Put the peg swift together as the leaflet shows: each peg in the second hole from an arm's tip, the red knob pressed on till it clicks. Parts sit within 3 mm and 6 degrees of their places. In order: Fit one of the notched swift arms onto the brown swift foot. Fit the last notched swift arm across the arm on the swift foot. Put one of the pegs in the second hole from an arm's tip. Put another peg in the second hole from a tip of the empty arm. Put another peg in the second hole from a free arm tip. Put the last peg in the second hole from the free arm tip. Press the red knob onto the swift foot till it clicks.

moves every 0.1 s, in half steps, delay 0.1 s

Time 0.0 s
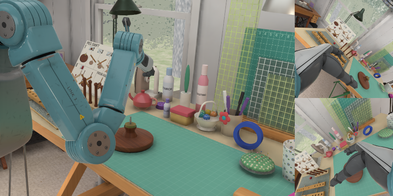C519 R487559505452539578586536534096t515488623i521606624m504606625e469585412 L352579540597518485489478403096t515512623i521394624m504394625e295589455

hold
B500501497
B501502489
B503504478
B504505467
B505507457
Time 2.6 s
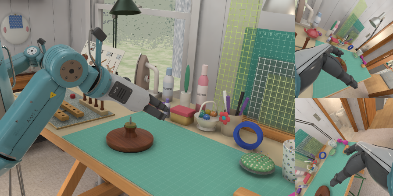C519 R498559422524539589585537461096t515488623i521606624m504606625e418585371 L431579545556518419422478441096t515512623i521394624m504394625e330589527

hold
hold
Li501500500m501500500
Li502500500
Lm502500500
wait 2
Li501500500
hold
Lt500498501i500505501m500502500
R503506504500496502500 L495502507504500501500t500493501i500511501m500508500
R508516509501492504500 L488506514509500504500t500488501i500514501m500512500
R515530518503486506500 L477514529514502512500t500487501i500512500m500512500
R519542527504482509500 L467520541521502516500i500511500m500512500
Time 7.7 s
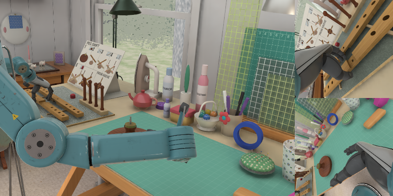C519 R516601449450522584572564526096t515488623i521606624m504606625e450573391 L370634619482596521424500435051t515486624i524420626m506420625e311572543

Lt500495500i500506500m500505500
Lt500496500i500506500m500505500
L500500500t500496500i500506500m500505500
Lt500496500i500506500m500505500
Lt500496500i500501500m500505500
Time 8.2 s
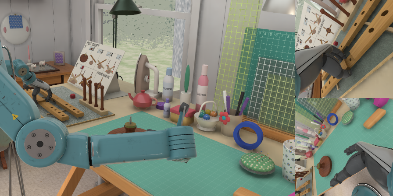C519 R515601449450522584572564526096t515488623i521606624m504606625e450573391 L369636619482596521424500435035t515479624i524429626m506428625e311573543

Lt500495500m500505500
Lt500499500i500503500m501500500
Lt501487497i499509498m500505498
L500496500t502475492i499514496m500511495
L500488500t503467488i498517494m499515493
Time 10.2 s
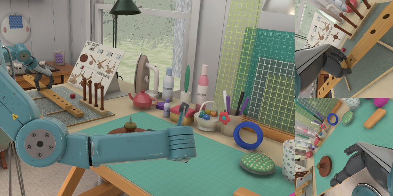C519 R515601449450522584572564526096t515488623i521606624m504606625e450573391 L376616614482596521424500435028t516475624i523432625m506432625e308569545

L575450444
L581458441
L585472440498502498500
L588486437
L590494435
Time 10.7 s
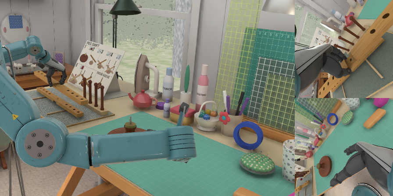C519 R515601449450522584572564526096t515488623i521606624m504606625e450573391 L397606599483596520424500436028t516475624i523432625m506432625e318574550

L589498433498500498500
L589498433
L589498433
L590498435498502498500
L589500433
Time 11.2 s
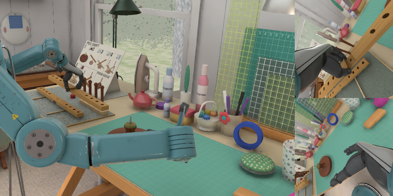C519 R515601449450522584572564526096t515488623i521606624m504606625e450573391 L420606581483597519424500436028t516475624i523432625m506432625e339583552

L589498433
L589498433498500498500
L590498435497500496500
L589498433
L589498433t502468488i499518495m499515495
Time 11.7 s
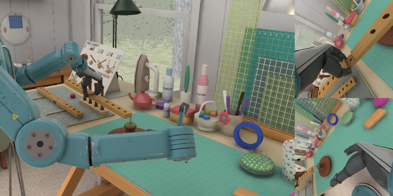C519 R516601449450522584572564526096t515488623i521606624m504606625e450573391 L444606564484597518423500436028t516475624i523432625m506432625e364588546

L589498433498502498500
L589498433e583480477
L590498435e582474479
L586500438e577472468
L580502439
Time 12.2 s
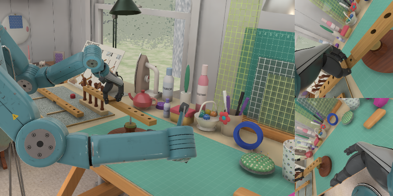C519 R516601449450522584572564526096t515488623i521606624m504606625e450573391 L468606546485597517423499436028t515475624i525433626m506432625e388584537

L572504446497502496500
L552512462
L531518478
L512518490
L503512495
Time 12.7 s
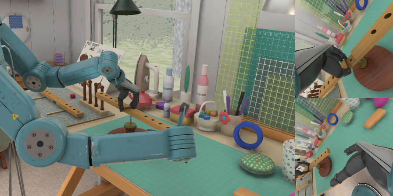C519 R516601449450522584572564526096t515488623i521606624m504606625e450573391 L483609536486598517423499437028t515475624i525433626m506432625e401579528

hold
hold
hold
L500502500502498500500
L500508500504496499500
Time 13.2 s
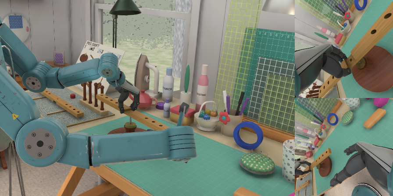C519 R516601449450522584572564526096t515488623i521606624m504606625e450573391 L483610535486598517423500437028t515475624i525433626m506432625e401579527

L500514500504496499500
L500520500504496497500
L500522500
L500524500500498500500
L500526500
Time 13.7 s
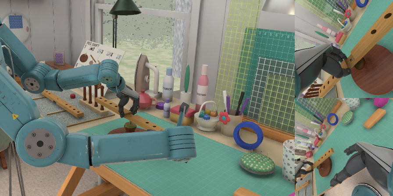C519 R516601449450522584572564526096t515488623i521606624m504606625e450573391 L483615535487597519425503434028t515475624i525433626m506432625e400580526

L500526500
L498524500
L500514502
L500506502t505468488i497518494
hold
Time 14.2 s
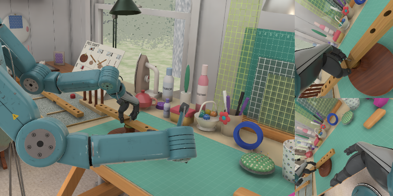C519 R516601449450522584572564526096t515488623i521606624m504606625e450573391 L483621535486597519425502434028t514475624i525433626m506432626e399580525

hold
L500502502t502483495i498509497m500508497
L500502502498500502500t499500500i501500500m500500501
Lt500501500i500499500m500499500
Lt500501500i501498500m500498500
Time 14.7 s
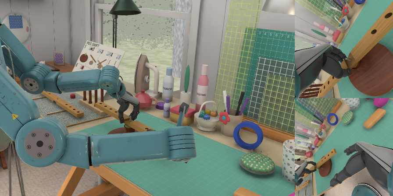C519 R515601449450522584572564526096t515488623i521606624m504606625e450573391 L483621536485597519425501434030t515477624i525432626m506432626e400580525

Lt500501500i500498500m500498500
L498500500t500501500i500497500m500497500
L500494500t500507500i499492500m500492500
L500486500t500510500i499489500m500489500
L498470500t500508500m500492500
L493458505t501503500
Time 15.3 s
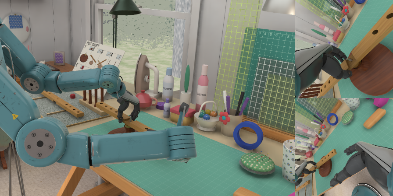C519 R516601449450522584572564526096t515488623i521606624m504606625e450573391 L483619536485597518425501434045t514484625i524424626m506423626e400580526

L481456520i500499500
L466462535
L447476552
L433490565e441520557
L426498572e431516569
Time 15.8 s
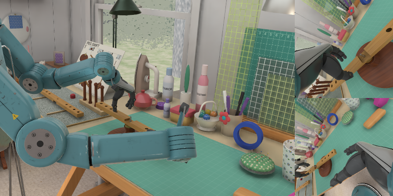C519 R516601449450522584572564526096t515488623i521606624m504606625e450573391 L476610543485597518425501434052t515487625i524419626m506419626e395582531

L424500575502500502500e428510564
L424500575e426508554
L424500573
L424502573500500502500
L424502575
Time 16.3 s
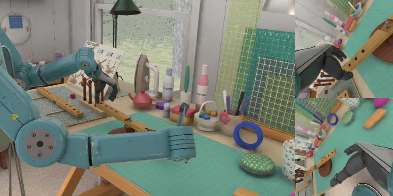C519 R516601449450522584572564526096t515488623i521606624m504606625e450573391 L455609562485597519425502434052t515487625i524419626m506419626e375585547

L424500575500500502500
L422500575
L424500573
L424500573502500502500
L424500575e419464533
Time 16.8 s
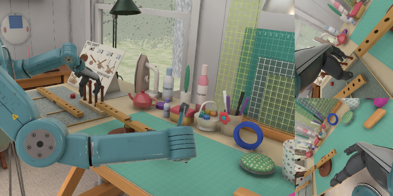C519 R515601449450522584572564526096t515488623i521606624m504606625e450573391 L435609582484597519424501435052t515487625i524419626m506419626e353582557

L424500575
L424500575500500502500
L424502573
L424502573
L424506573
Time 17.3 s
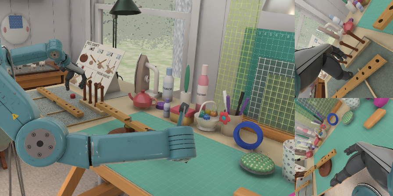C519 R515601449450522584572564526096t515488623i521606624m504606625e450573391 L415609602483597520424500435052t515487625i524419626m506419626e333572564

L425516570502500502500
L429526568
L433540565
L435550565
L441552557
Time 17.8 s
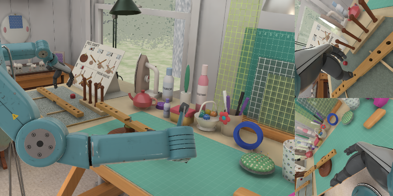C519 R515601449450522584572564526096t515488623i521606624m504606625e450573391 L395615620483596521424500435052t515487625i524419626m506419626e320565563

L452546547
L467536530500502502500
L482522515
L493510507
hold
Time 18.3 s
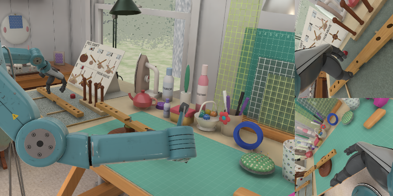C519 R515601449450522584572564526096t515488623i521606624m504606625e450573391 L384626631482596521423500436052t515487625i524419626m506419626e318564563

L500500500
hold
hold
L500508500
L498516500
L496526503502498500500
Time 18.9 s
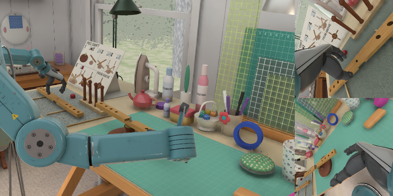C519 R515601449450522584572564526096t515488623i521606624m504606625e450573391 L384627631482596521423500436052t515487625i524419626m506419626e318564563

L496534503
L496536503
L497530505t500497500i500503500m501504500
L497522505t500495500i500506500m501506500
L498514502t500495500
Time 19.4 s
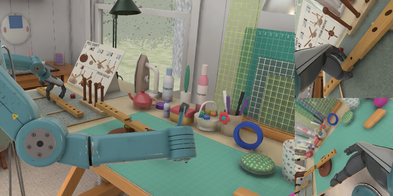C519 R516601449450522584572564526096t515488623i521606624m504606625e450573391 L383635632482596522424500435049t515486625i524421626m506421626e321567561

Lt500495500i500506500m500506500
Lt500496500i500507500m500506500
L500500500t500496500i500507500m500506500
Lt500496500i500507500m500506500
Lt500495500i500503500m500506500
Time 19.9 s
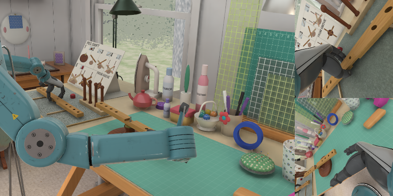C519 R516601449450522584572564526096t515488623i521606624m504606625e450573391 L383636633482596522424501435033t516479625i524431626m507430626e321568561

Lt500500499i500501499m500503499
Lt500488497i499508498m499506497
Lt502475493i498514496m499511495
L500494500t503466489i498517495m499515494
L500486500
L500472500i498517495
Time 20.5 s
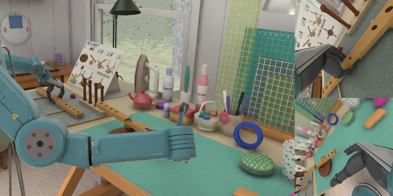C519 R516601449450522584572564526096t515488623i521606624m504606625e450573391 L382636633482596522424500435028t515477624i524434625m506434625e321568561

L500462500m499515494
L500448502
L500444500
L500450500
L500464500
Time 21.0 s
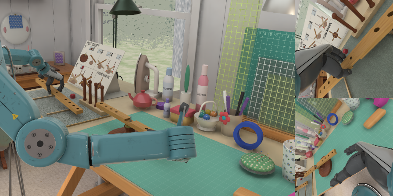C519 R515601449450522584572564526096t515488623i521606624m504606625e450573391 L382626633482596522424501435028t515477624i524434626m506434625e317563563

L502480500
hold
hold
hold
L509492492498504500500
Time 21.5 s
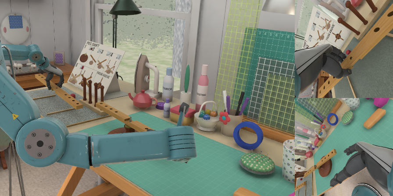C519 R516601449450522584572564526096t515488623i521606624m504606625e450573391 L383621633482596522424501435028t515477624i524434626m506434625e316562563

L519484482498508498500
L535470469500514498500
L549458457498520500500
L559450447498526500500
L565446441498528500500
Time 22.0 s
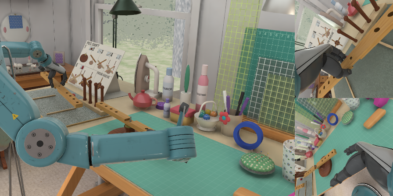C519 R515601449450522584572564526096t515488623i521606624m504606625e450573391 L390615626485596523418500443028t515477624i524434626m506434625e316559565

L568444439498528500500
L568444439498528498500
L568444439498528498500t503467488i497518494
L568448439498528498500e530466539
L570456438498528500500
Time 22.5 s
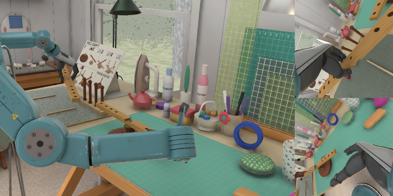C519 R515601449450522584572564526096t515488623i521606624m504606625e450573391 L408601610491596525406500466028t515477624i524434626m506434625e320554572

L572466436496530501500
L575478433496532499500
L577490431498532498500e559480532
L577498433498532498500e566512518
L579498433496532499500e572542503
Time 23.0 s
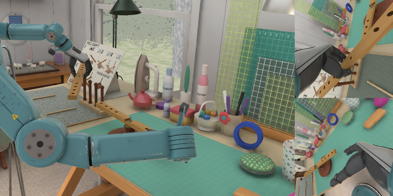C519 R515601449450522584572564526096t515488623i521606624m504606625e450573391 L427593593497597525400499493028t515476624i524434626m506434625e332545582

L580500428496534499500
L580498428498534498500
L580498428498534498500
L580496428498532498500
L579496431498532498500
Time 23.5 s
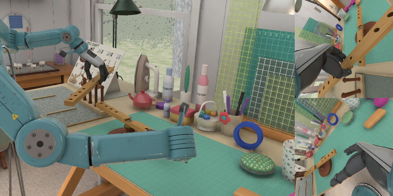C519 R515601449450522584572564526096t515488623i521606624m504606625e450573391 L448593575505597523403499523028t515476624i524434626m506434625e353557581

L579498431498534498500
L579500431498534500500
L579502431498532500500
L575512433498530498500
L571524434498530498500
